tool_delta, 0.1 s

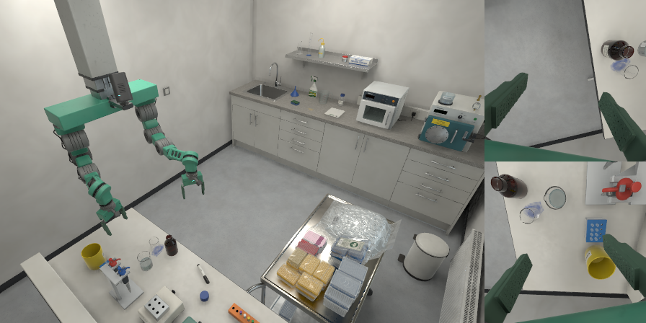R -656 1095 1001, 7 100 2, -41 5 -91, 104. L -294 1100 1241, -2 100 -6, -92 -5 -39, 104. Base. Camera 1437, 0 57 82, 100 1 0

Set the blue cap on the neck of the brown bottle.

R501499500 L500499499 B513516479
